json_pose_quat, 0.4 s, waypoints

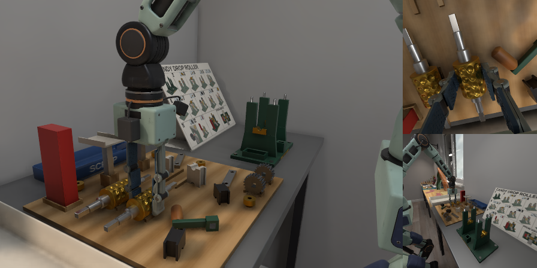R 473 172 41, 0 0 -100, -100 0 0, 43. Base. Camera 150 548 312, 47 -84 -28, -87 -49 3
{"arm": {"position": [0.473, 0.172, 0.041], "rotation": [0.003, -0.706, 0.708, 0.001], "gripper": 0.043}, "base": [0.000, 0.000, 0.000]}

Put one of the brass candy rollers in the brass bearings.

{"arm": {"position": [0.473, 0.171, 0.085], "rotation": [0.001, -0.706, 0.708, 0.001], "gripper": 0.032}}
